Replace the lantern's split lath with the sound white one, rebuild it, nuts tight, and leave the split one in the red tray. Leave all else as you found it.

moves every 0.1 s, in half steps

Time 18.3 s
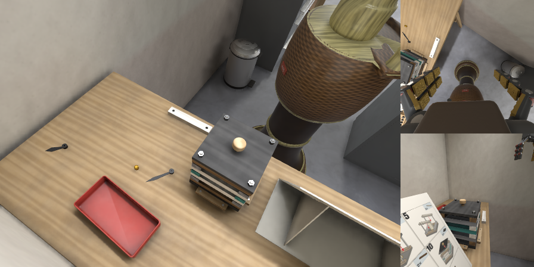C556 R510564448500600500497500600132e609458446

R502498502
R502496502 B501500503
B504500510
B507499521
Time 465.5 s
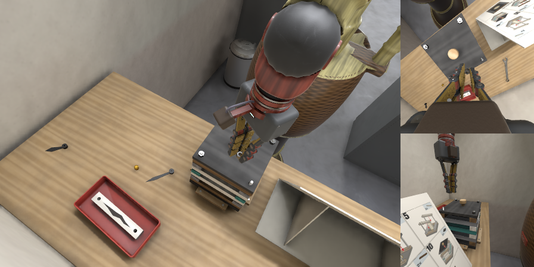C556 R531606315499600500554501416012e574468382

R559506441499442496500
R542514458500468498500
R524522476498486498500
R511524492
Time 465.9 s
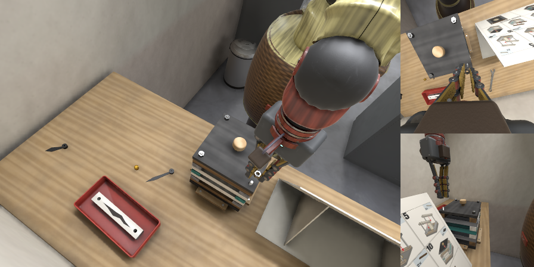C556 R539609307500600501571500429012e576470376

R502518502
R498510502
hold
R500500502
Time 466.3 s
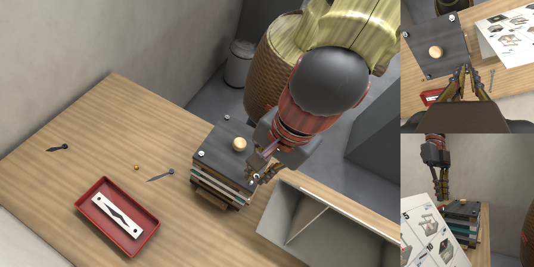C556 R539612306500600500571500429012e575471375

hold
hold
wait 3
R499498506
hold
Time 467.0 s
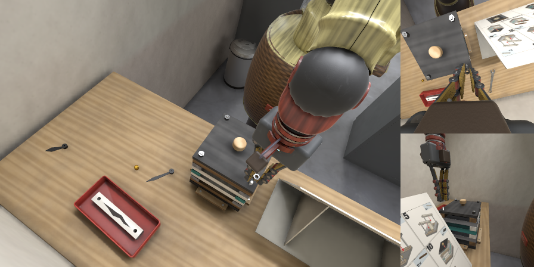C556 R539612307500600500571500429012e575471375

hold
R499496504
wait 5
R500498502
R500502502
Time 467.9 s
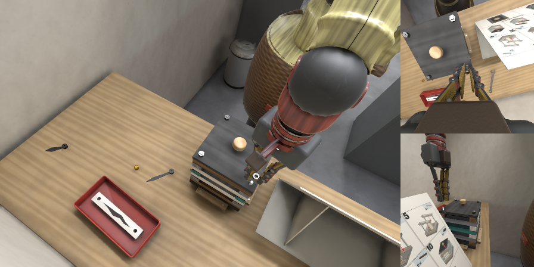C556 R539612307500600500571500429012e575471375

R500506502
R501508504
R501506504
R501506504
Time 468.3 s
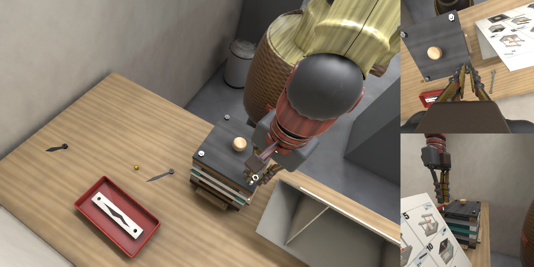C556 R539614307500600500571500429012e574472374

R500506502
R500506502
R500506502
R499506504
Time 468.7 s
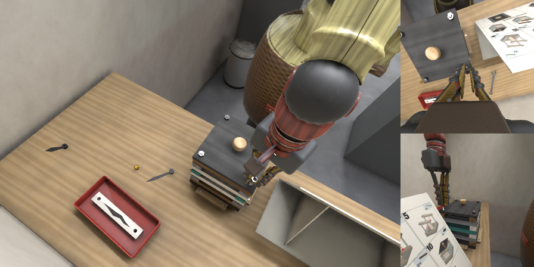C556 R539616307500600500571500429012e574473373

R499506504
R499506504
R500506502
R500506502
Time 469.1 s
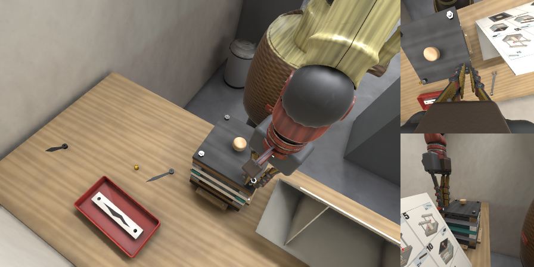C556 R539618307500600500571500429012e573474372

R500506502
R501506504
R501508504
R501508504
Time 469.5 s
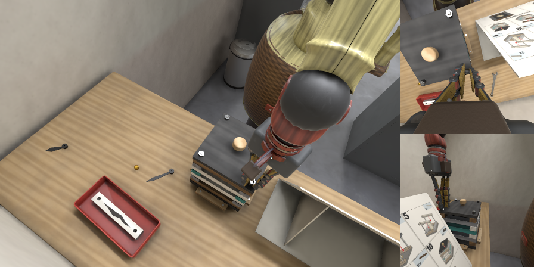C556 R539620307500600500571500429012e573475371

R500506502
hold
hold
R500500502500548500500
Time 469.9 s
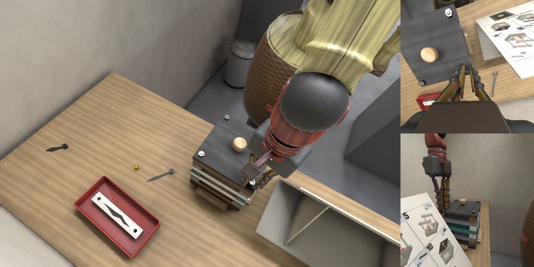C556 R539621307500600500569500428012e572475370

R500500502500596502500
R500500502500620502500
R498500502498622500500
R499500504498622500500
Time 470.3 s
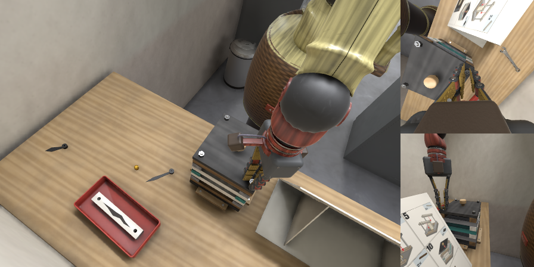C556 R539621307500600500492500400012e573475370

R499500504500622500500
R499498504500622500500
R499498504500624500500
R501498504500624500500
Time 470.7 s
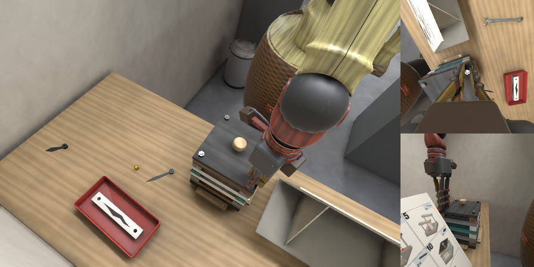C556 R539621306500600500419500442012e573475370

R501498504500622500500
R501498506500620502500
R501498506500620502500
R501498506500622500500
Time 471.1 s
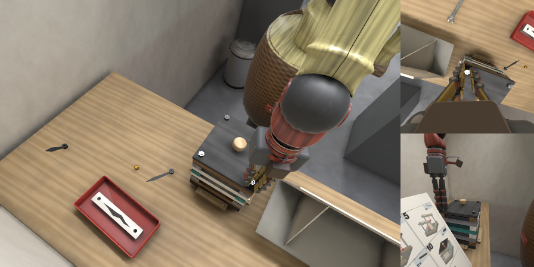C556 R538621306499600500403499524012e573475370

R501498506500622500500
R501498506500622500500
R501498504500620500500
R503498504500620500500
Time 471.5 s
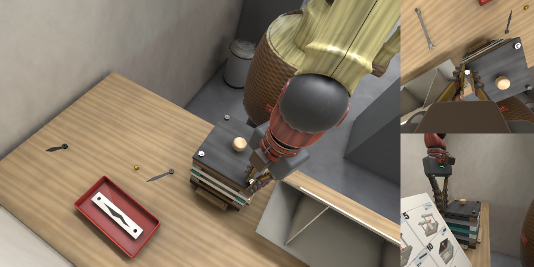C556 R538621307500600500456500590012e573475370

R503498504498622500500
R503498504498622500500
R503498504500622500500
R503498504500620500500
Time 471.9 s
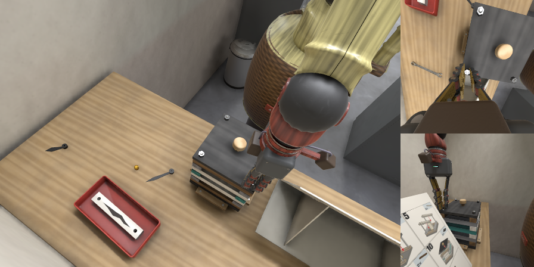C556 R538621307500600500540500592012e573475370

R502498502500620500500
R502498502500622500500
R502498502498622500500
R500498502498622500500
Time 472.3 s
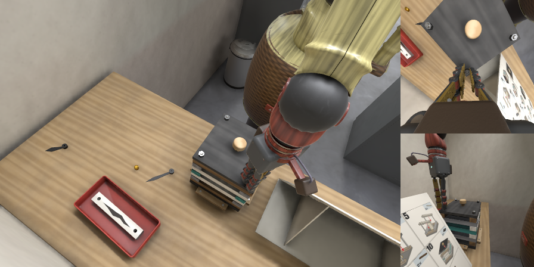C556 R538621307500600500596500529012e573475370

R500498502500614500510
R500498502500572500507
R500498502500528500500
hold
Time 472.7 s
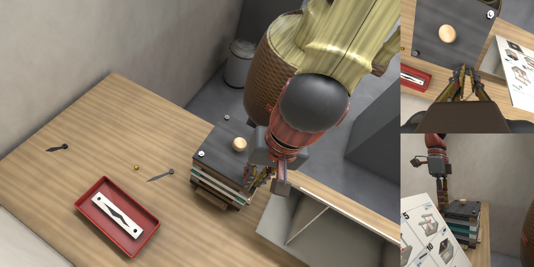C556 R539621307500600500599500486013e572476370

hold
R500496502
hold
hold
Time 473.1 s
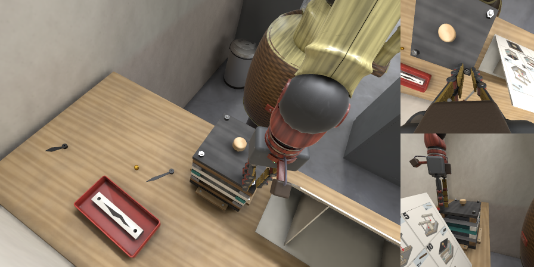C556 R539621307500600500599500486019e572476370

hold
hold
R498498502500450500500
R498498502500400500500
R501496504500376500500
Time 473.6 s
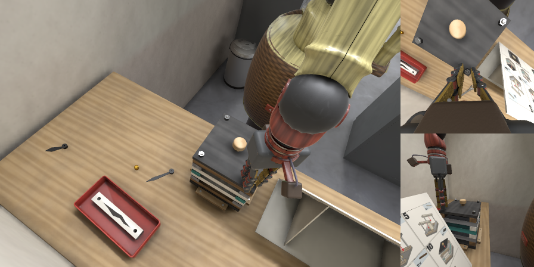C556 R538621307500600500598500520019e572476370

R501496504500376500500
R501496504500374498500
R498496502500374498500
R498496502500374498500
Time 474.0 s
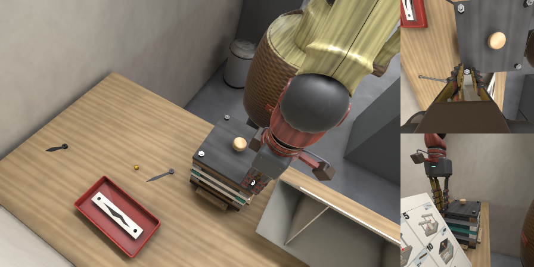C556 R539621307500600500546500589019e573475370

R498496502500376500500
R501496504500376500500
R501496504500374500500
R501498504500374498500
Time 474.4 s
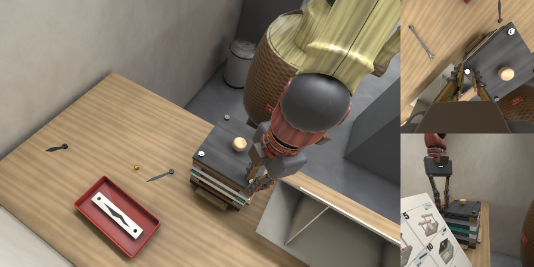C556 R539621307500600500460500591019e573475371

R498498502500374498500
R498496502500374500500
R498496502500374500500
R501496504500374500500
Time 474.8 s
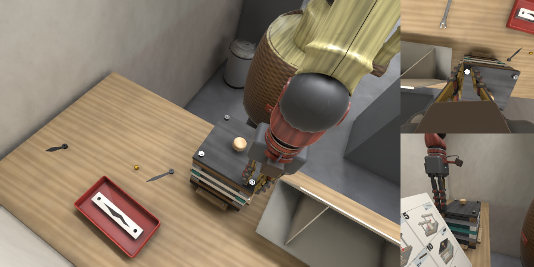C556 R538621307500600500403500525019e573475370

R501496504500376500500
R501496504500376500500
R500498502500374500500
R498498502500374500500
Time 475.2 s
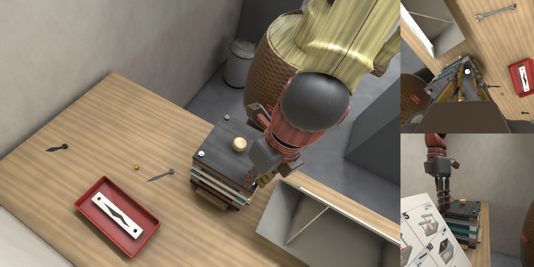C556 R539621307500600500420500440019e573475371

R498496502500374500500
R499496504502374500500
R501496504502378500489
R501496504500392498500
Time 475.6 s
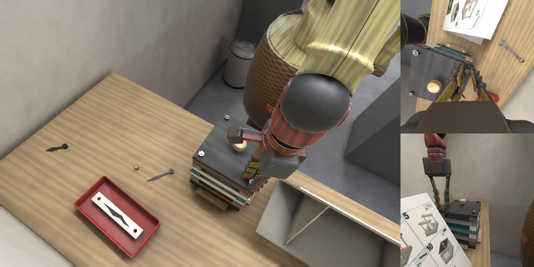C556 R538621307500600501496500400019e573475370

R500496502500412498500
R499496504500446500500
hold
R501498504
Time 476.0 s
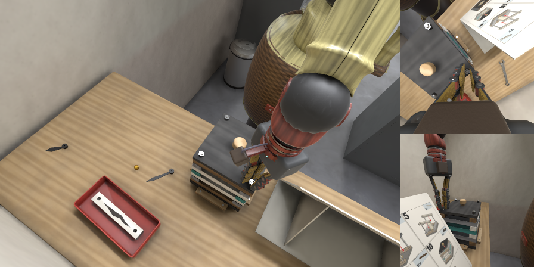C556 R539621307500600500538500407013e573475370

hold
R501498504500500500495
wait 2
R501498504500548500500
R501498504500598500500
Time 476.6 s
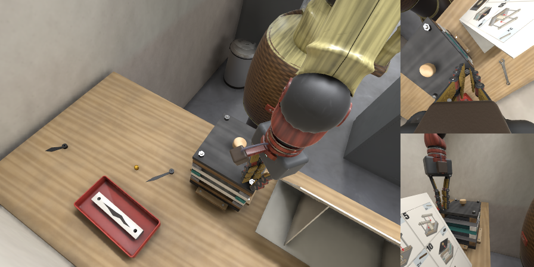C556 R539621307500600500527500404012e573475370

R501498504500622500500
R501498504498622500500
R501498504498622500500
R501498504500622500500
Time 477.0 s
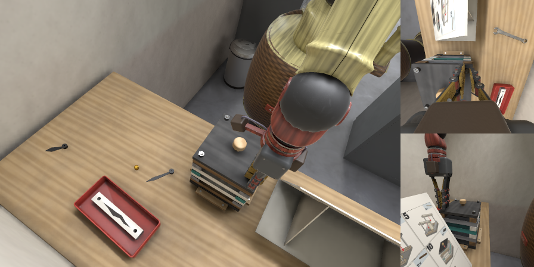C556 R538621307500600500444499417012e573475371

R501498504500622500500
R501498504500622500500
R501498504500622500500
R501498504500622500500
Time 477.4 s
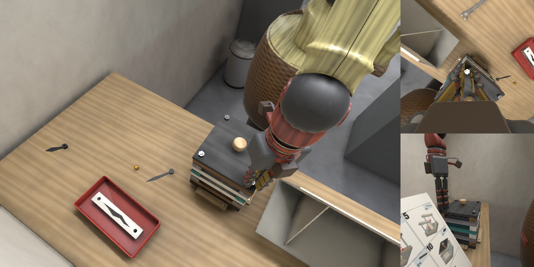C556 R538621307500600500400500490012e573475370

R501498504500622500504
R501498504498622500500
R501498504498622500500
R500498502500622500500
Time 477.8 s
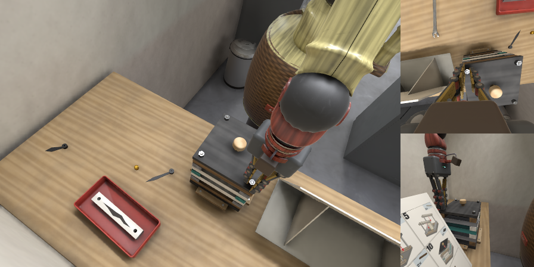C556 R538621307500600500428500570012e573475371

R500498502500622500500
R500498502500622500500
R500498502498622500500
R500498502498622500500
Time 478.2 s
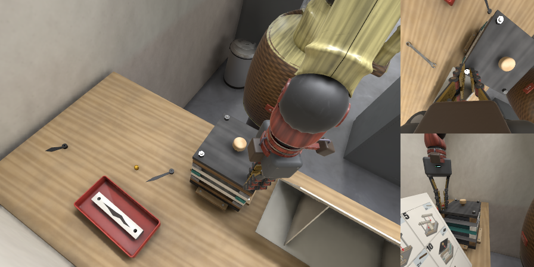C556 R539621307500600500507500600012e573476370

R500498502498622502500
R500498502500622502500
R500498502500622500500
R498498502498622500500
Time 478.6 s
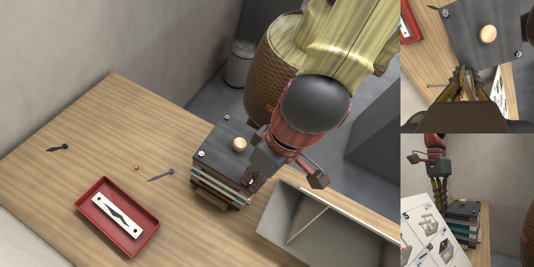C556 R539621307500600501581500559012e573476370

R498498502498622502500
R498496502498614502510
R499496504500574500507
R499496504500530500500
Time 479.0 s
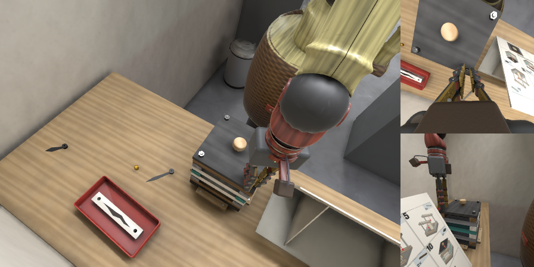C556 R539621307500600500599500488012e573476370

hold
hold
hold
R500498502
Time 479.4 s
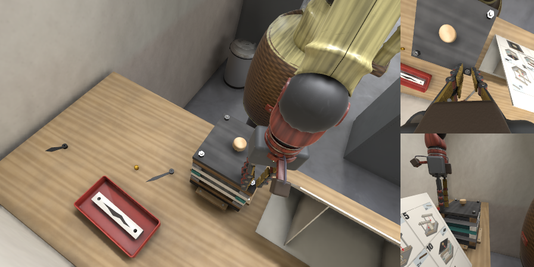C556 R538621307500600500599500486022e573476371

hold
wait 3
R501496504
hold
hold
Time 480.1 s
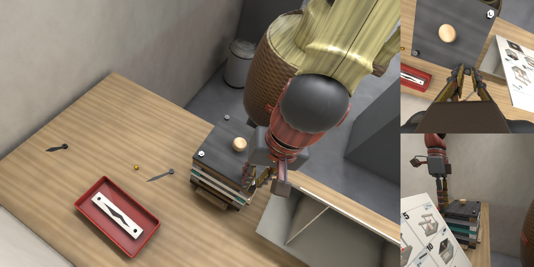C556 R539621307500600500599500486019e573476370

hold
R498496502500450500500
R498496502500400500500
R500496502500376498500
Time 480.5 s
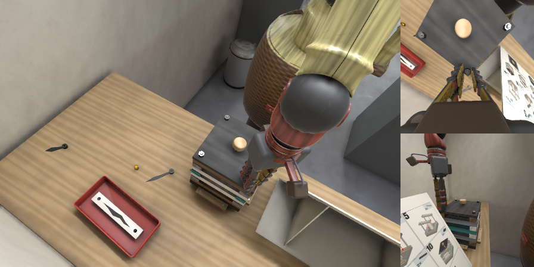C556 R538621307500600500595500530019e573476370

R501498504500376498500
R501498504500374498500
R499496504500374500500
R498496502500374500500
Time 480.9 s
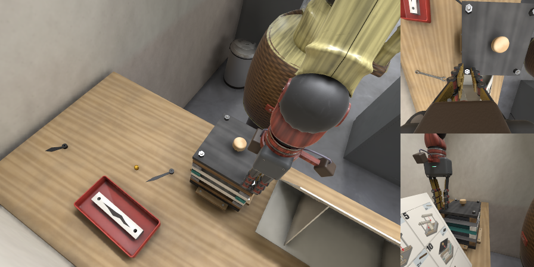C556 R538621307500600500536500593019e573476370

R501496504500374498500
R501498504500374498500
R498496502500376500500
R498496502500376500500
